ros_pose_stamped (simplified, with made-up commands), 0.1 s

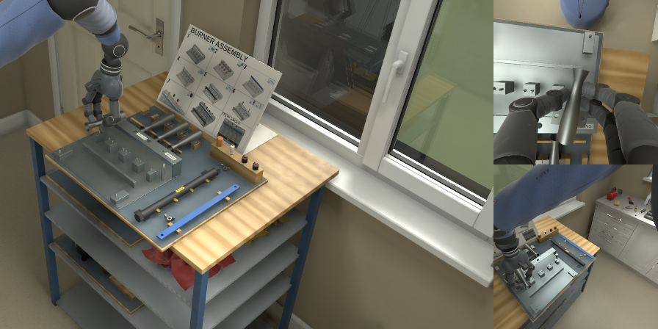R 505 -710 1011, -7 19 -98, 72 69 8, 14, tips 0 -20 175, 15 19 176, -15 14 179. Base. Camera -1074 -880 2131, 77 -15 -62, -10 -99 12
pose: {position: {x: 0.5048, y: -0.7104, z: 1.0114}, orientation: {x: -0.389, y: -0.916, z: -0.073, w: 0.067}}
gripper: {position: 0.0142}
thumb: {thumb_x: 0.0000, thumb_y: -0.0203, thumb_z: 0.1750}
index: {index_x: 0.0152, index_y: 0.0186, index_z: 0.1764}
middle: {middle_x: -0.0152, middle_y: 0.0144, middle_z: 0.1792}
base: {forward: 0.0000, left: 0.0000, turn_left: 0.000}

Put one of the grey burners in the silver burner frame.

pose: {position: {x: 0.4823, y: -0.6934, z: 0.9999}, orientation: {x: -0.388, y: -0.916, z: -0.075, w: 0.072}}
gripper: {position: 0.0003}
thumb: {thumb_x: 0.0000, thumb_y: 0.0025, thumb_z: 0.1642}
index: {index_x: 0.0152, index_y: 0.0019, index_z: 0.1695}
middle: {middle_x: -0.0152, middle_y: -0.0134, middle_z: 0.1653}
base: {forward: -0.0001, left: 0.0000, turn_left: 0.000}
